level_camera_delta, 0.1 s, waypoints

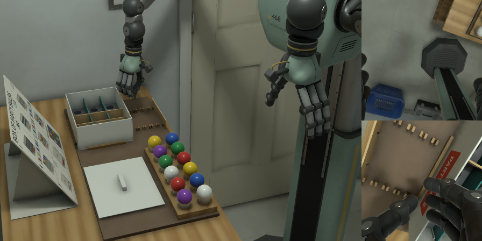R -174 883 1696, -7 99 -8, -63 -11 -77, 8, tips 0 -14 145, 23 11 146, 0 12 146, -23 12 146. L 248 567 990, 1 100 0, -55 0 84, 126, tips 0 76 145, 23 -74 147, 0 -74 147, -23 -74 147. Base. Camera 1014, 0 51 86, 100 0 0

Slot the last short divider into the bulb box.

R521501510500518500499t500501499i500500500m500500500r500500500 L500500500500500501500 B500500500
